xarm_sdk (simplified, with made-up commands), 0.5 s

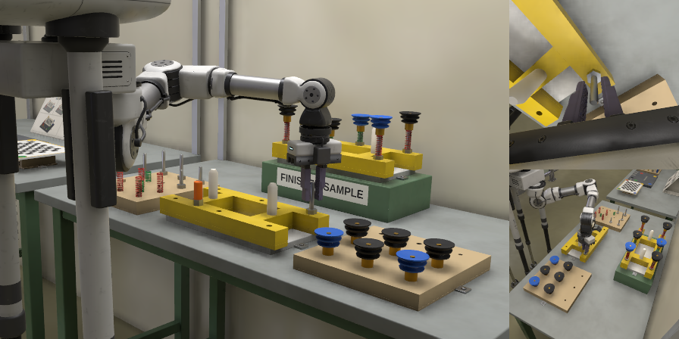R 684 -130 65, 0 0 -100, 92 -40 0, 21. Base. Camera -397 -976 407, 71 67 -21, 69 -72 2
arm.set_servo_cartesian([683.9, -129.6, 64.6, -179.9, -0.1, 66.6])
arm.set_gripper_position(163)
base.move(0.0, 0.0, 0.0)

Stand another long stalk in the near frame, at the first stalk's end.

arm.set_servo_cartesian([687.1, -104.2, 117.8, -180.0, -0.1, 66.6])
arm.set_gripper_position(221)
base.move(0.1, 0.0, 0.0)
